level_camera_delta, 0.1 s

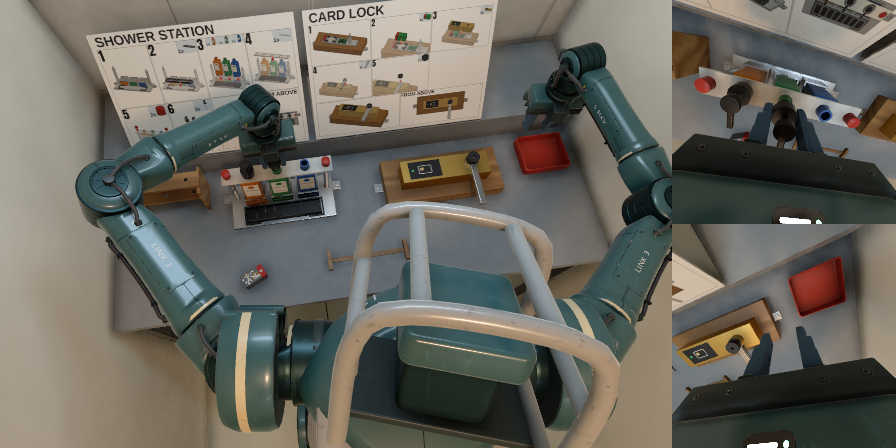R 455 899 574, 0 100 1, 100 0 1, 34. L -139 915 488, 0 100 0, 98 0 18, 31. Base. Camera 1089, 0 94 35, 100 0 0

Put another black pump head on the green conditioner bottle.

R500500500 L500510500500500500484 B500500500
